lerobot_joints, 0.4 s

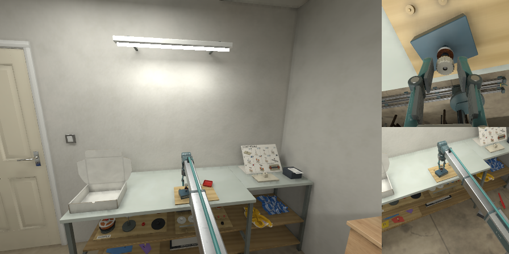R joints 7 97 284 284 0 -97 -168, 1062 -129 109, 0 0 -100, -33 -94 0, 34. Torso joints 519. Base. Camera 44 143 765, 94 -29 -18, -29 -96 0
{"j1.pos": 7.3, "j2.pos": 97.1, "j3.pos": 284.2, "j4.pos": 284.2, "j5.pos": 0.2, "j6.pos": -97.1, "j7.pos": -167.8, "grip.pos": 36, "t1.pos": 518.7, "forward.pos": 0.0, "left.pos": 0.0, "turn_left.pos": 0.0}

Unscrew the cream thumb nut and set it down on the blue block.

{"j1.pos": 7.3, "j2.pos": 97.1, "j3.pos": 284.0, "j4.pos": 284.0, "j5.pos": 0.1, "j6.pos": -97.0, "j7.pos": -145.2, "grip.pos": 36, "t1.pos": 518.7, "forward.pos": 0.0, "left.pos": 0.3, "turn_left.pos": 0.0}
